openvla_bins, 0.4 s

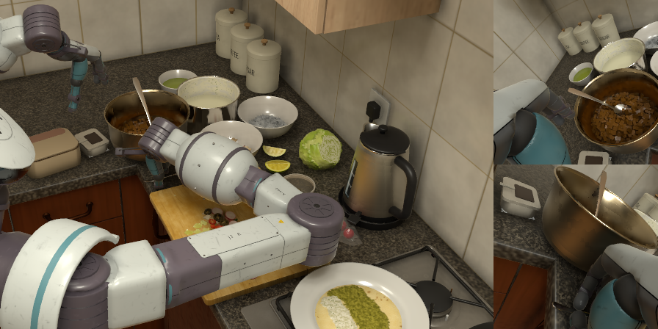R -232 43 1839, -3 78 62, -3 -63 78, 0, tips 24 46 133, 28 69 135, 8 55 92. L -405 -186 1757, -3 80 60, -34 56 -76, 119, tips 22 14 152, 30 -130 154, 6 -130 154. Camera 2054, 3 -80 -60

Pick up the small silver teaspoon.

128 121 123 128 128 128 0 127 129 128 128 127 128 128 128 125 128 128 128 128 128 128 255 128 128 128 128 128 128 128 128 128
